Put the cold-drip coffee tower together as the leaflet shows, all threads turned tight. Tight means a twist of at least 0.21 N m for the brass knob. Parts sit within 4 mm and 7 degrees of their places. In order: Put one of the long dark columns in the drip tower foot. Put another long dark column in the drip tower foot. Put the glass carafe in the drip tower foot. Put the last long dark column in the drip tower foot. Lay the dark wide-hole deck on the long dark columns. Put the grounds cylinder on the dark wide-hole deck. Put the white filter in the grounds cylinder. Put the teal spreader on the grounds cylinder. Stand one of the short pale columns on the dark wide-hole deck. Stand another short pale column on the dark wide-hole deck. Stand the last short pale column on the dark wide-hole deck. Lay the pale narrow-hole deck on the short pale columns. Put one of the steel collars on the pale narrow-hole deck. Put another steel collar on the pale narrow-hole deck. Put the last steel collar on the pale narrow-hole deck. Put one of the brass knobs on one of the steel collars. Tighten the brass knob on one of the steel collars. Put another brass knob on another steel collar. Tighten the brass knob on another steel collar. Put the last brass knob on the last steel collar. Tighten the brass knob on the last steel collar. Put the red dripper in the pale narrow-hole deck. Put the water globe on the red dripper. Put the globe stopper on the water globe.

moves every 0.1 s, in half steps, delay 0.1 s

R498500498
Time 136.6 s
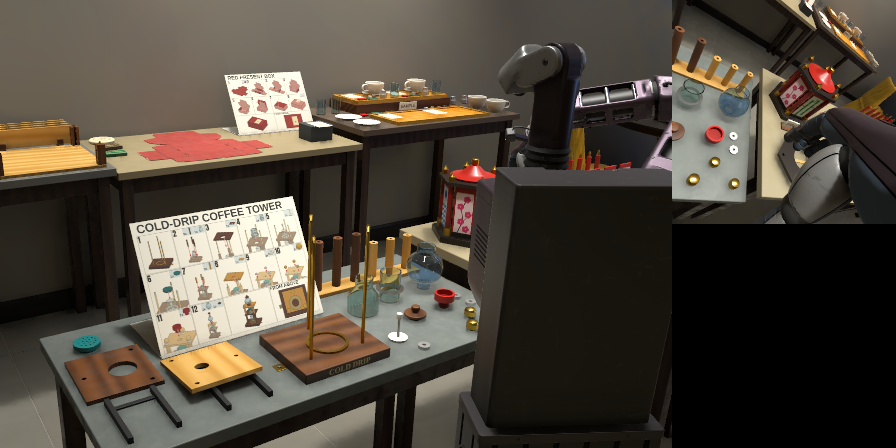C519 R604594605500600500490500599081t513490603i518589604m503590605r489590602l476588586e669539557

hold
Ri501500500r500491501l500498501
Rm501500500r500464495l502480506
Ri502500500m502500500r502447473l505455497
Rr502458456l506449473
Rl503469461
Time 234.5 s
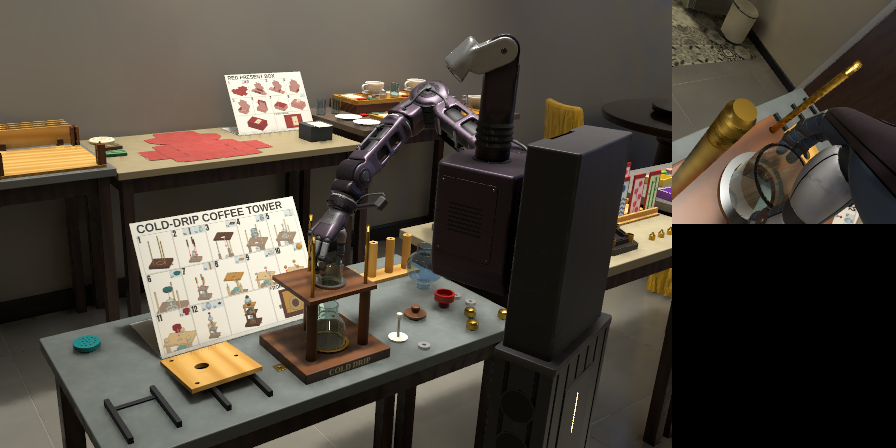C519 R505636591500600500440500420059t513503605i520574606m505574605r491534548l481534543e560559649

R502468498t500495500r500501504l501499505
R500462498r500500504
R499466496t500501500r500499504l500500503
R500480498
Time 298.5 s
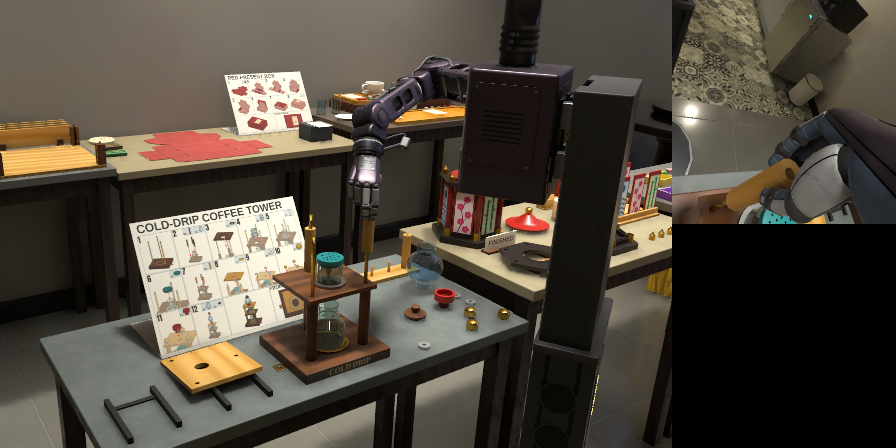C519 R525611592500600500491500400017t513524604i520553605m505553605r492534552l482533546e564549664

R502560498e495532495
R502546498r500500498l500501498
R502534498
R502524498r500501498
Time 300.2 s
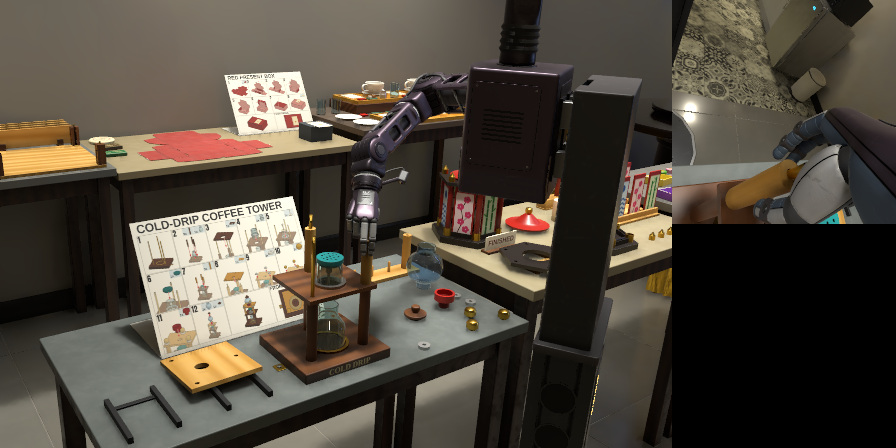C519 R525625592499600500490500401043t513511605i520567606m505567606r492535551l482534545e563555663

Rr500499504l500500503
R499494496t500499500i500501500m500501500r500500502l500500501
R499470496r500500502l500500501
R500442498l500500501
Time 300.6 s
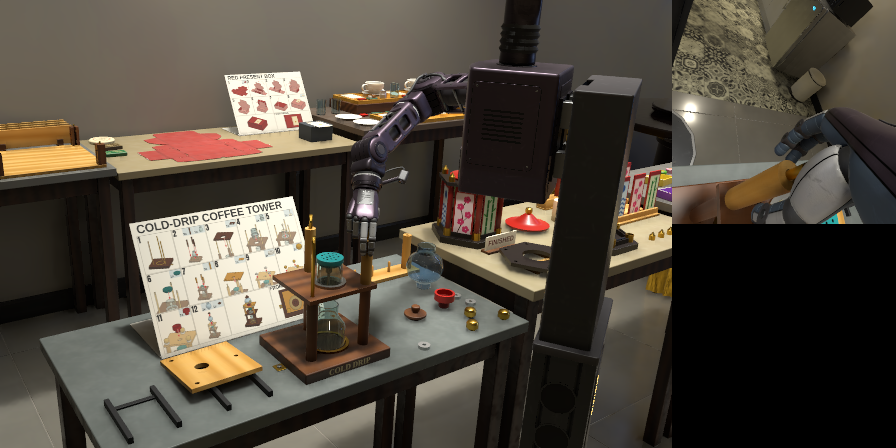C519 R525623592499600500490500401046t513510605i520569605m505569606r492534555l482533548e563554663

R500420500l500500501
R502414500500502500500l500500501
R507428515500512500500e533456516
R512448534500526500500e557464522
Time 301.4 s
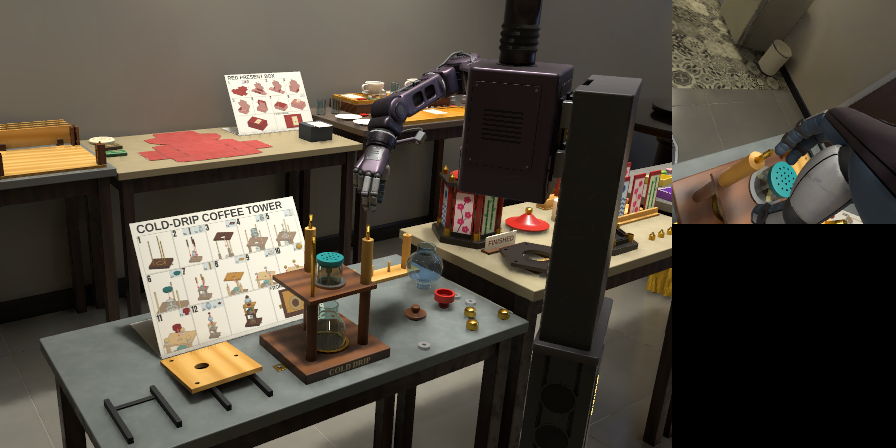C519 R530605608499600501452500412046t513510605i520569605m505569606r492534556l482533550e588544670

R525518583500560500500
R523522583500562500500
R525524585500564500500
R525526583500562500500
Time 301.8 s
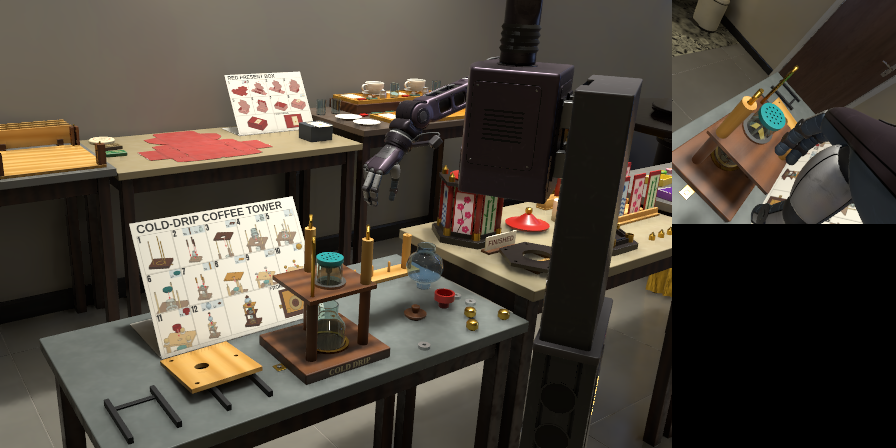C519 R535609625499600500419499441046t513510605i520569605m505569606r492534556l482533550e609546669

R525528585500562500500
R523528583500562498500
R524528585500562498500
R523530583502562500500
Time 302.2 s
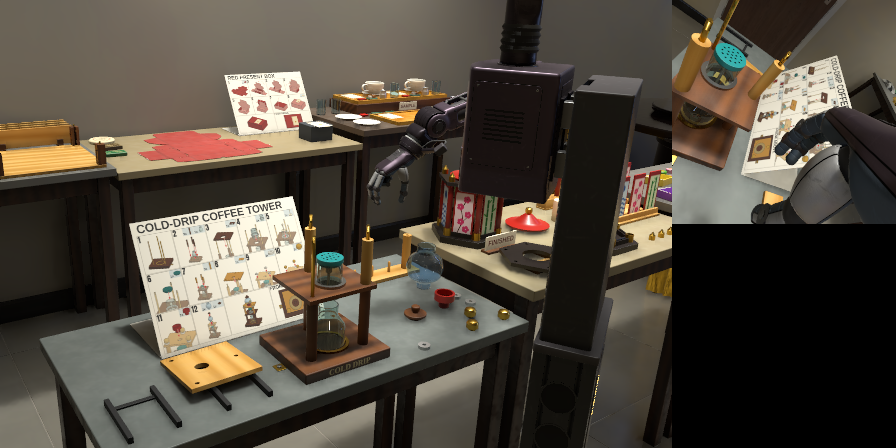C519 R540615643500600500402499481046t513510605i520569605m505569606r492534556l482533550e622547666

R525532585502562500500
R525534585500562500500
R524534585500562500500
R524534585500564500500
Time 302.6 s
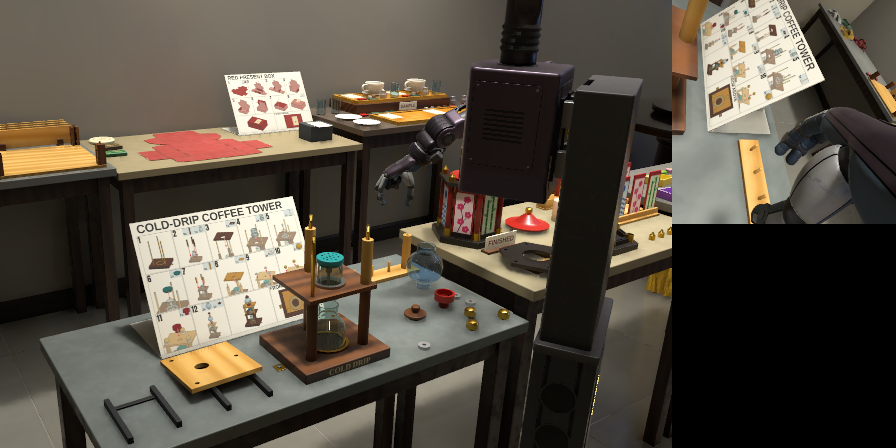C519 R545621659499600500402499518046t513510605i520569605m505569606r492534556l482533550e627547664

R524536585500564500500
R523536583500562500500
R523538583502562500500
R524540585502564500500
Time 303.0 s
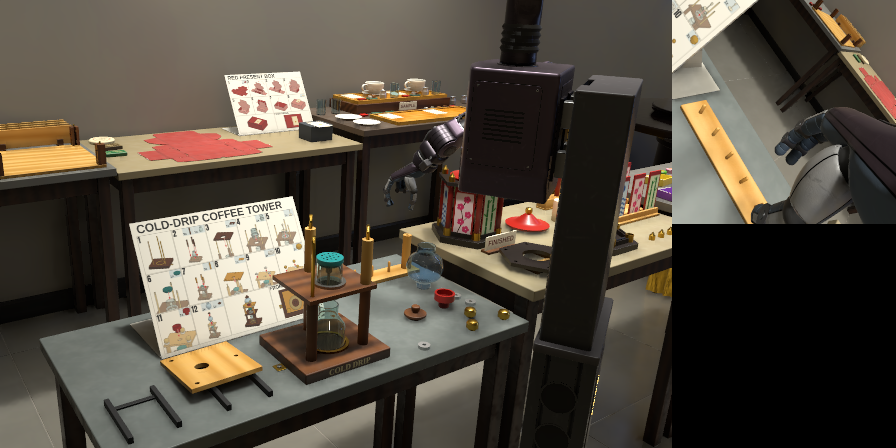C519 R551629678499600500422500563046t513510605i520569605m505569606r492534556l482533550e625548665

R524542585500564500500
R523544583500562500500
R523548583500564500500
R521550582500562500500e442520515
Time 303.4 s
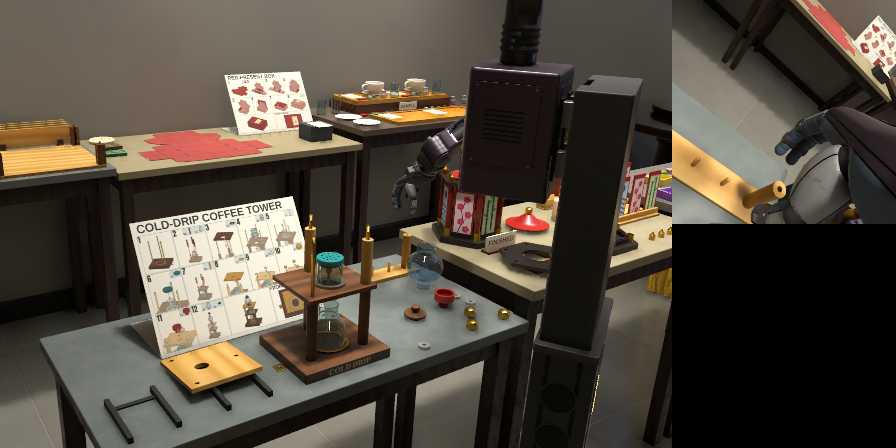C519 R555637694499600500452500588046t513510605i520569605m505569606r492534556l482533550e620549667

R520552578500558498500e431520514
R518554568502550498500
R510550543502534500500
R505544517500516500500
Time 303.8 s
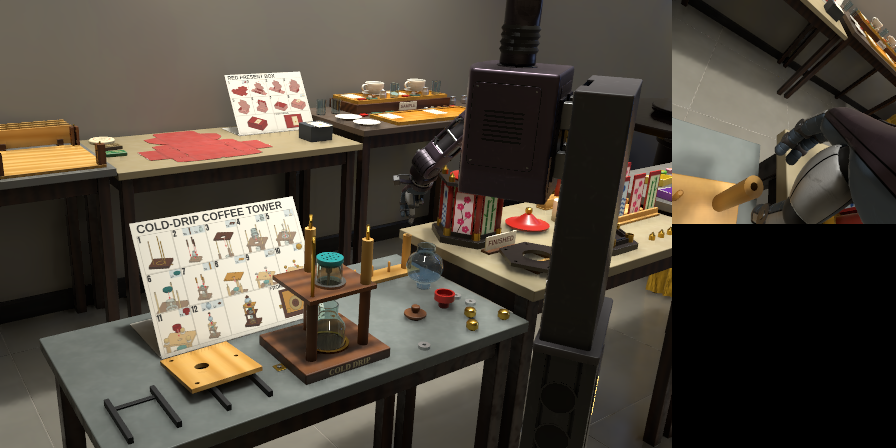C519 R559649710500600500490500599046t513510605i520569605m505569606r492534556l482533550e604555669

R500526502
hold
hold
R500498498
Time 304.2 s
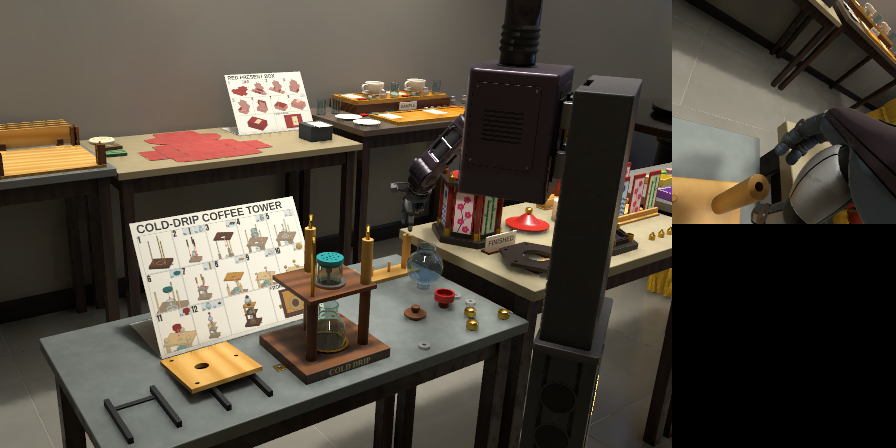C519 R560653710500600500491500600046t513510605i520569606m505569606r492534556l482533550e602557669

hold
R500512498t500505500i500495500m500495500
R500538498
R500554498t500505500i500495500m500494500
R498554498t499504500i500494500m500494500
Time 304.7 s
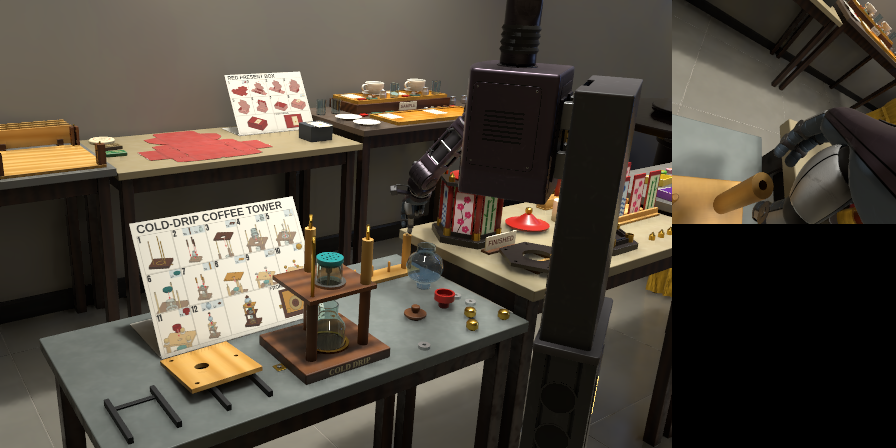C519 R560658710500600500491500600038t513514605i520565606m505565606r492534556l482533550e598561669

R500540498t499504500i500494500m500494500
R500520498t500504500i500494500m500494500
R502504498t500504500i500494500m500494500
Rt500505500i500494500m500494500
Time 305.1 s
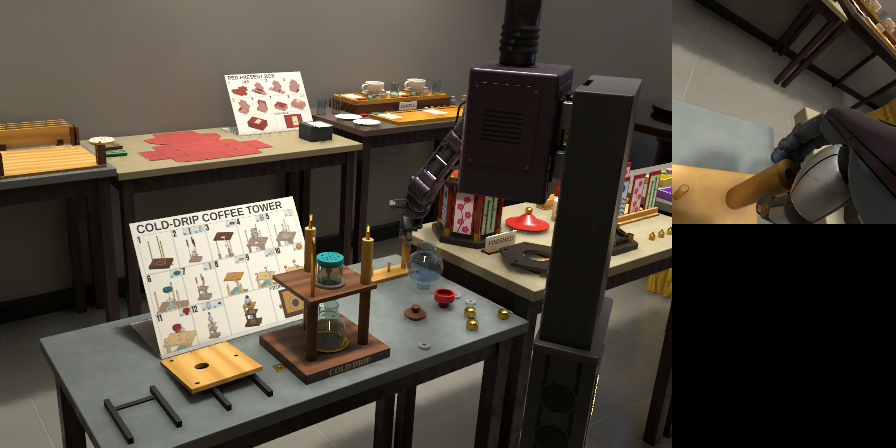C519 R559665711500600499491501600028t512518605i520558606m505558606r492534556l482533550e595565668

Rt500505500i500494500m500494500
Rt500505500i500494500m500494500
Rt500501499i499498499m500499499
Rt500506498i499497498m500498498r500500499
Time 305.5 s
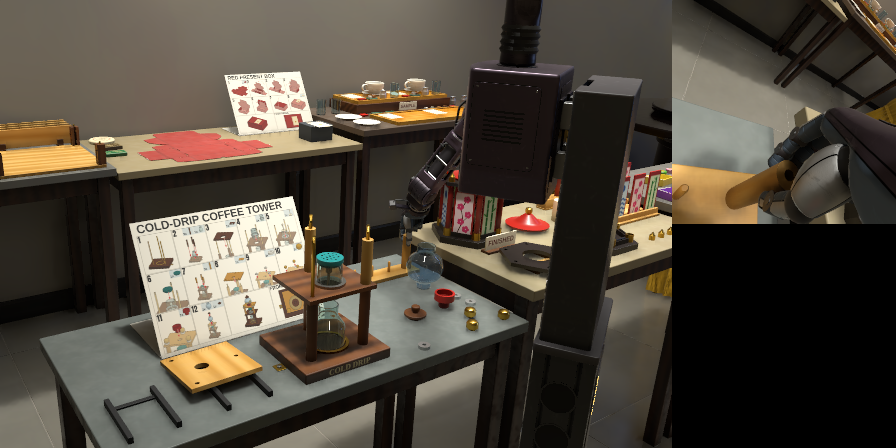C519 R559665711500600500491500600018t513521605i521552606m505551606r492534556l482533550e595565668

Rt501512497i499496498m500496498r500500497l501500498
Ri499495498
hold
Ri499494499m500495498r500500498l500500498
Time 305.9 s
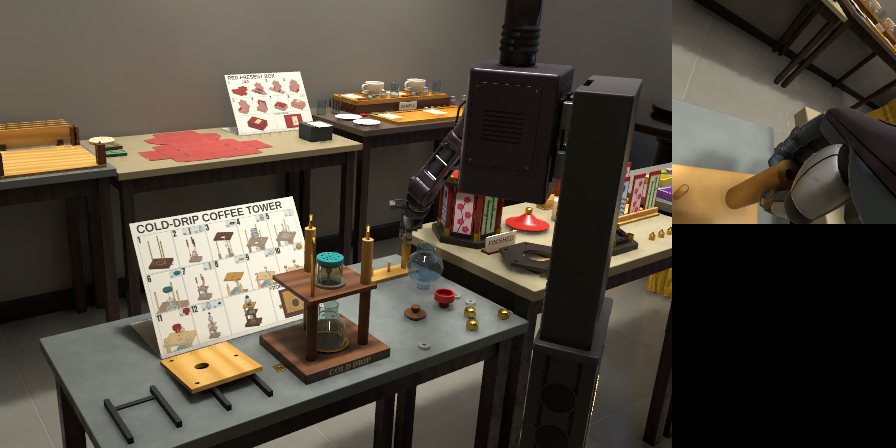C519 R560665711500600500491500600017t512523604i520552605m505552606r492534553l482533548e595565668

Rr500500498
Rr500500498l501499499
Ri499494498l501499499
hold
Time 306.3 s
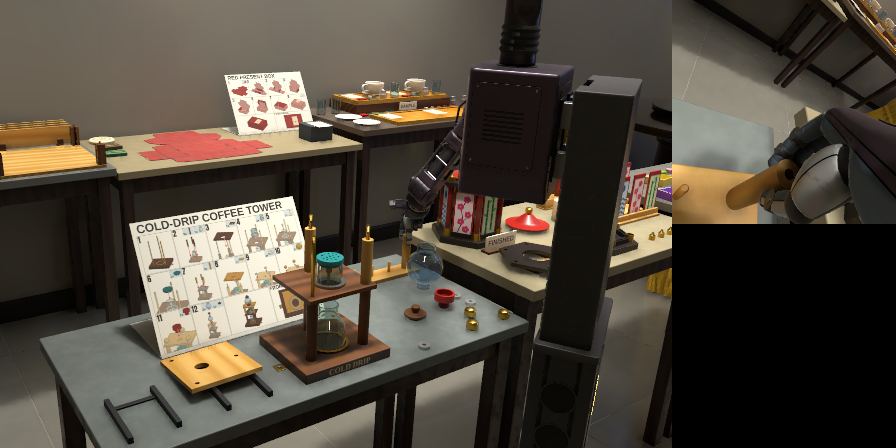C519 R559665711500600500491500600017t512523604i520552606m505552605r492534551l482533546e595565668

hold
hold
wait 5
R500470498
R500438498
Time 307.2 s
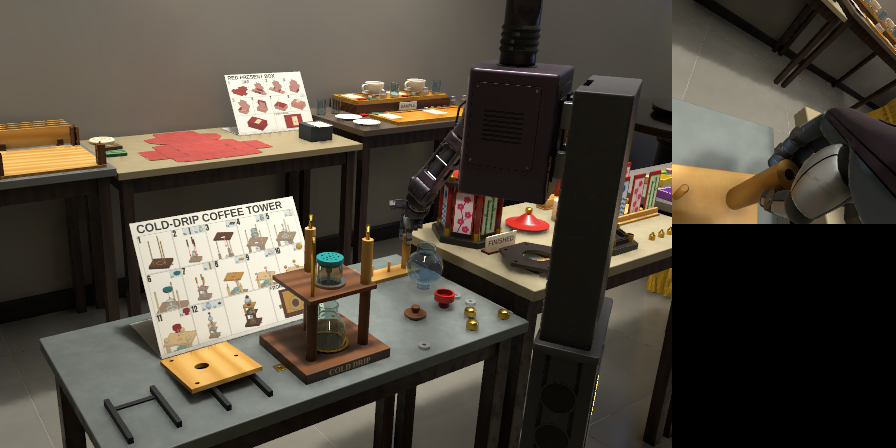C519 R559663711500600500491500600017t512523604i520552605m505552605r492533551l483532546e596564668

R499418494
R495416485500494500500
R482418457500476500500
R467418429500460500500
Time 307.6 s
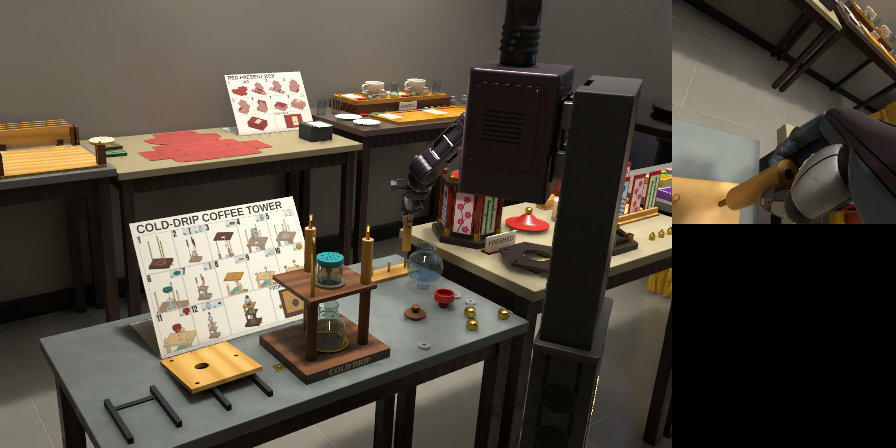C519 R558647707500600500485500599017t512523604i520552605m505552605r492533551l483532546e607555669

R457422406500448500500
R451426395500440500500
R448432390500436500500
R447436388500436500500
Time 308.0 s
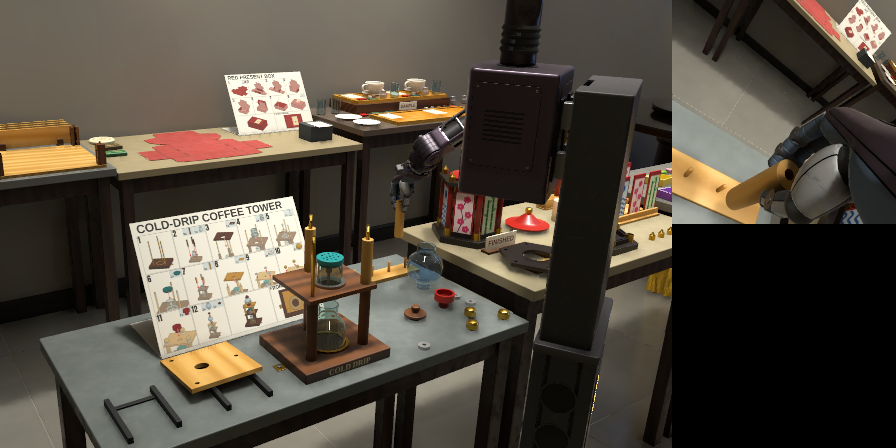C519 R550633690500600500453500588017t512523604i520552605m505552605r492533551l483532546e616550668

R445438388500436500500
R447442388498436500500
R447446388498436500500
R445446388498436500500
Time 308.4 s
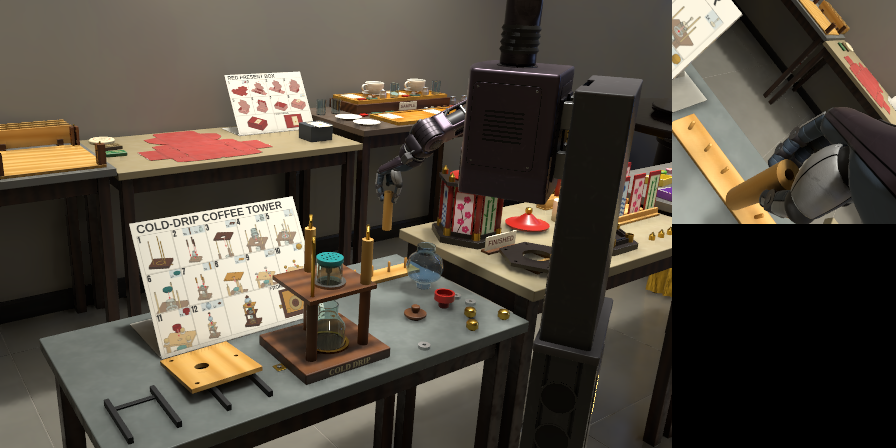C519 R538619665500600501417499555017t512523604i520552605m505552605r492533551l483532546e618548667

R445448386500436500500
R445448386500436500500e450488515
R447452388498436498500
R445450388498436498500
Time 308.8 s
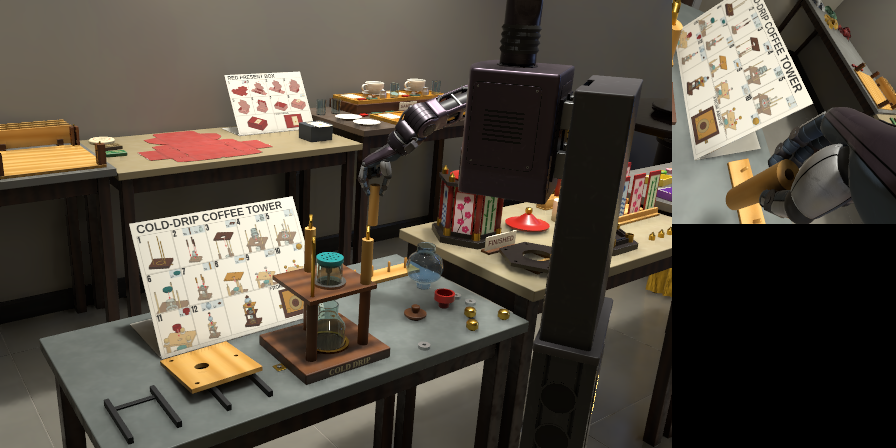C519 R529610646500600501402499519017t512523604i520552605m505552605r492533551l483532546e612547669

R447454388500438500500
R447454388500436500500
R448456390498438500500
R448456390498438500500e390458487
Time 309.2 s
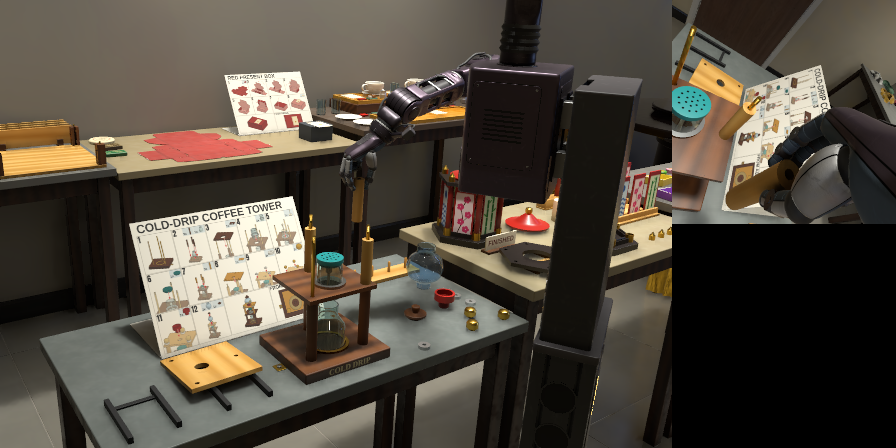C519 R517600621500600501405500470017t512523604i520552605m505552605r492533551l483532546e589543670

R447456388500436500500
R448458390500438500500
R450462389500438500500
R450464389500438500500
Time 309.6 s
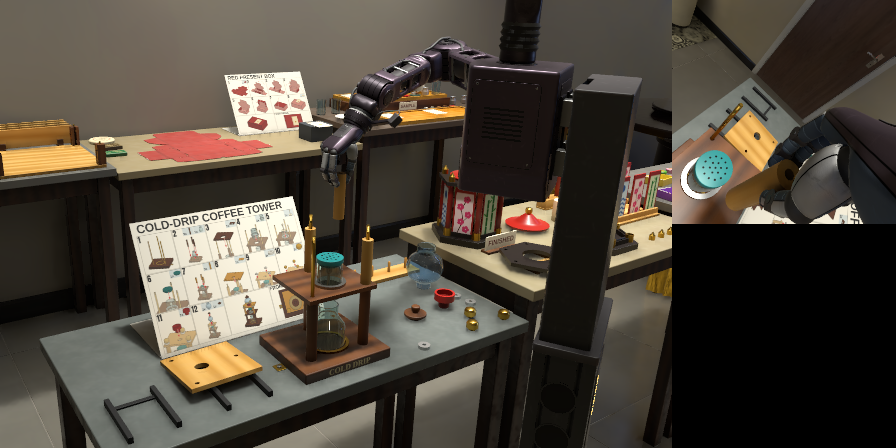C519 R508592601500600501423501436017t512523604i520552605m505551605r492533551l483532546e571536666

R450468389500438500500
R452472393498440500500
R459482406498446500500
R466494423498456500500
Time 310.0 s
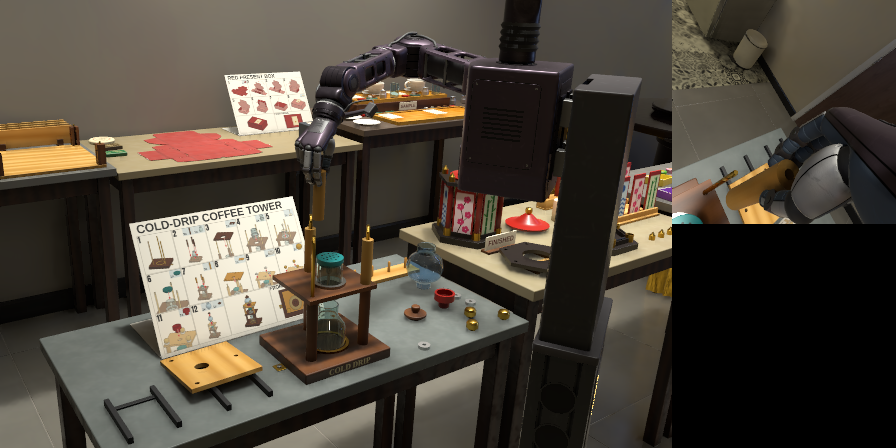C519 R496586577500600501461501408017t512523604i520552605m505551605r492533551l483532546e544534651

R481514453500474502500e458516461
R491526475500488502500e480516481
R499520492500496502500e493512493
Re498506498
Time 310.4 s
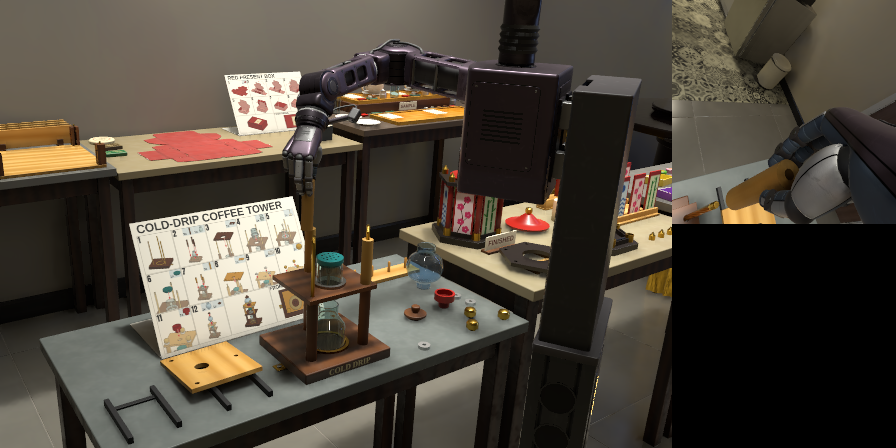C519 R493589571500600501473501404017t512523604i520552605m505551605r492533551l483532546e538537645

hold
hold
R502500498
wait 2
R504500497
hold
